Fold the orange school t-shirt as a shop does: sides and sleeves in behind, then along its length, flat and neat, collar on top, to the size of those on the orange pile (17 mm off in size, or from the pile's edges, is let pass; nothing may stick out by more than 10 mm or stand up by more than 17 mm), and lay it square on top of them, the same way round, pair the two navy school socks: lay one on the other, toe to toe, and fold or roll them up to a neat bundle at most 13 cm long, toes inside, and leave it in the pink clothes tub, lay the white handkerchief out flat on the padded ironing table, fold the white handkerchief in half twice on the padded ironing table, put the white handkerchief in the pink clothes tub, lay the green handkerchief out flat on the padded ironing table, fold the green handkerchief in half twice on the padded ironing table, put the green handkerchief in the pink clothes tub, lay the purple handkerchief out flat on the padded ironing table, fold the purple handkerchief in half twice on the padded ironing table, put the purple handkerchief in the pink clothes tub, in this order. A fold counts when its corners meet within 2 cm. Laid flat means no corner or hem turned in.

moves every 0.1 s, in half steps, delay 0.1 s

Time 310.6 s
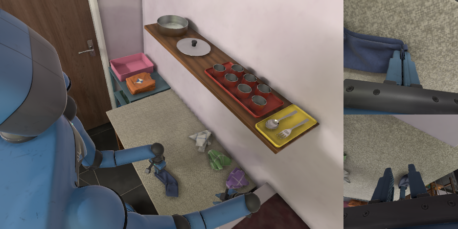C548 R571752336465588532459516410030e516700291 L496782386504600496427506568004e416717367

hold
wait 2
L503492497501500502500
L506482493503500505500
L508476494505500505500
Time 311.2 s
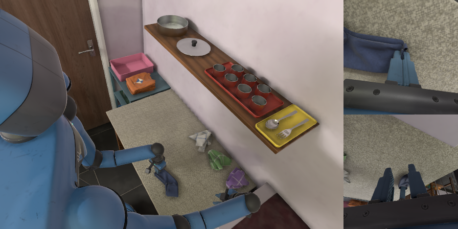C548 R571752336465588532459516410030e516700291 L496781386503600497427504569004e417717367

L508476494
L508476494503502503500
L508476494505502505500
L508476492
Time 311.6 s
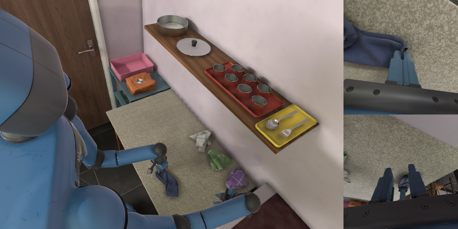C548 R572752336465588532459516410030e516700291 L498776384501600500428501569004e419716367

L508476492503500505500
L511480490505502505500
L515482489507504506500
L516482487507506506500
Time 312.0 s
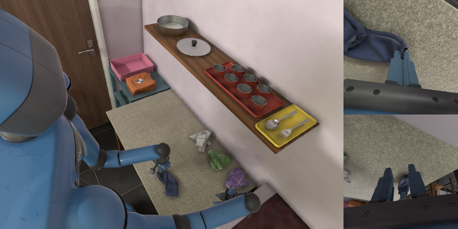C548 R571752336465588532459516410030e516700291 L500771382496600504429495570004e424716367

L516482485506506508500
L516482487506504508500
L516482487507504506500
L516480487505504505500
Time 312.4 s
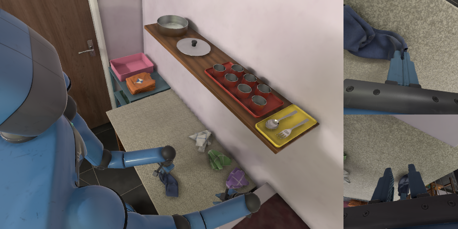C548 R572752336465588532459516410030e516700291 L503767380492599508432488572004e429715367

L514482487505504505500
L510490492503502503500
hold
hold
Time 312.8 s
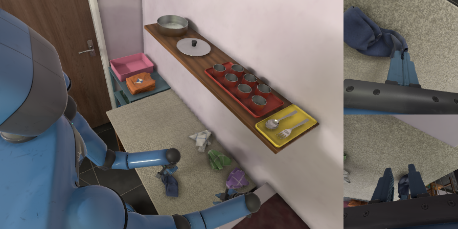C548 R572752336465588532459516410030e516700291 L506764377489599512434483573004e433714366

hold
L506498493505504503500
L512496485509506506500
L516496479508506508500
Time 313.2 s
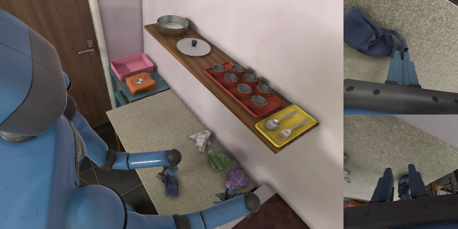C548 R571752336465588532459516410030e516700291 L507764376487598515436480574004e435713366

L515496481508506508500
L515496481509506506500
L515496483509506506500
L515496483509506506500
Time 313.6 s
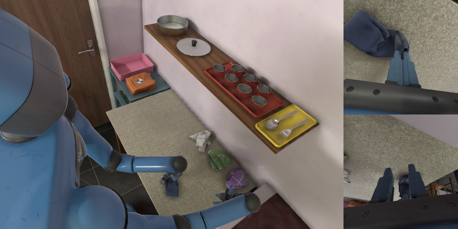C548 R572752336465588532459516410030e516700291 L511763372482596522440472575004e441711364

L515496481509508506500
L514502479509510506500
L512508476511510507500
L510510476513510507500
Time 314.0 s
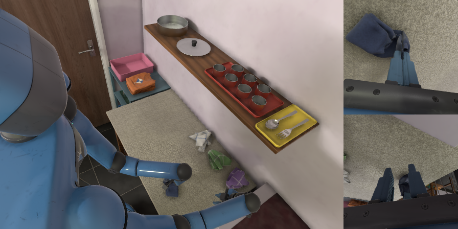C548 R572752336465588532459516410030e516700291 L514763368479593530447463576004e446709361

L512510476511510507500
L512512476511510507500
L510512476511510507500
L507516479511510507500
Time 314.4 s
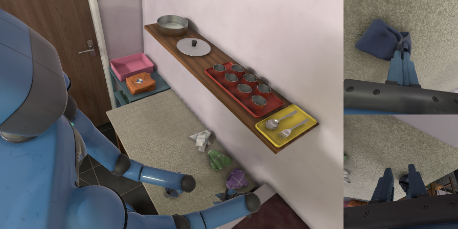C548 R572752336465588532459516410030e516700291 L517766362477588540455453576004e452705356

L507520481509510504500
L507522481509510504500
L506520483509508504500
L502512490505504503500
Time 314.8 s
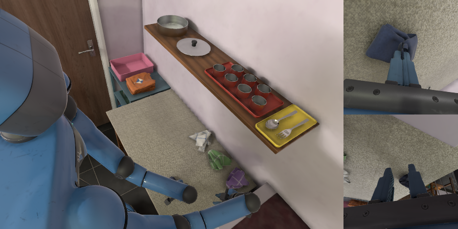C548 R572752336465588532459516410030e516700291 L518771358476584549463445575004e457702351

hold
hold
hold
hold
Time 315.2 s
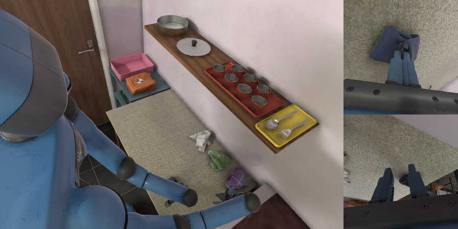C548 R572752336465588532459516410030e516700291 L519772357476583550464444575004e459700350

L501504494497502497500
L504510491493502496500
L505512489493502496500
L502510490493502496500
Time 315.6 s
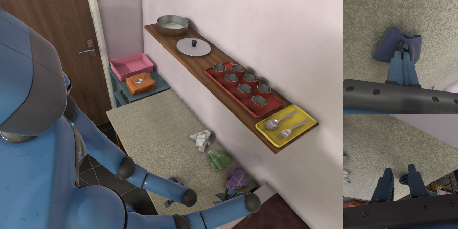C548 R572752336465588532459516410030e516700291 L519773356478585547464448577004e459700350

L501506494
hold
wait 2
L498498500500500500510
L499496498500500500516
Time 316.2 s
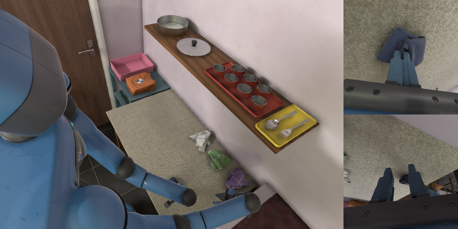C548 R572752336465588532459516410030e516700291 L520774355479587545464450579004e458701350

L500496498
L502496499
L503490495
L502484492
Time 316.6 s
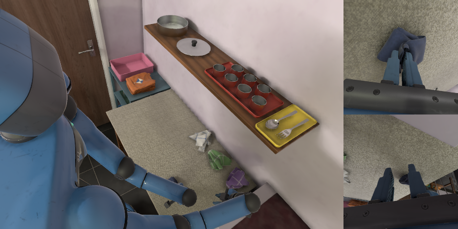C548 R571752336465588532459516410030e516700291 L520774355479587545464450579019e458701350

L502482490
L502484490
L504482491
L504482493500500500503
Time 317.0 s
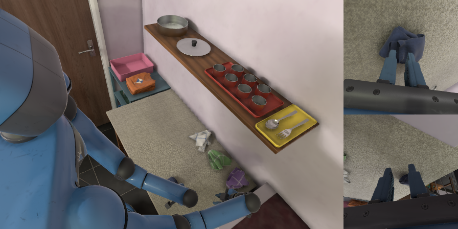C548 R572752336465588532459516410030e516700291 L521770353479587545464450579020e458701349

L504482493
L504484493498500500508
L501480504487502495500
L498476516476504490507
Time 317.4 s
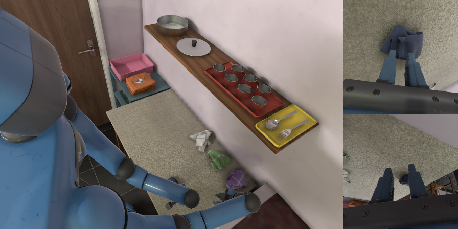C548 R572752336465588532459516410030e516700291 L522766351480587545464451579027e459700349

L496476524470502488500
L496476524468502488506
L497476522470504488500
L497476520474504489500
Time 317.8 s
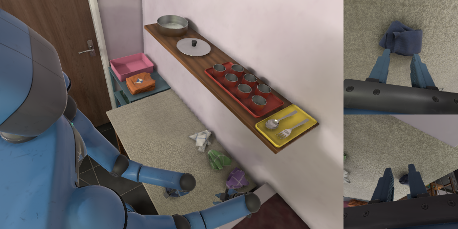C548 R571752336465588532459516410030e516700291 L521761355489596525462472588040e450707357

L497484512484500492500
hold
L500500500500500500500
hold
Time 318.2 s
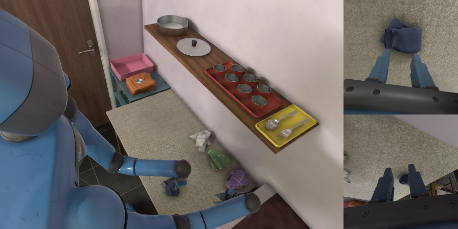C548 R571752336465588532459516410030e516700291 L521757358495599512462487591040e445709361

L500504498502500500509
L499522487503498503500
L498540477505496503518
L497548470506496501500
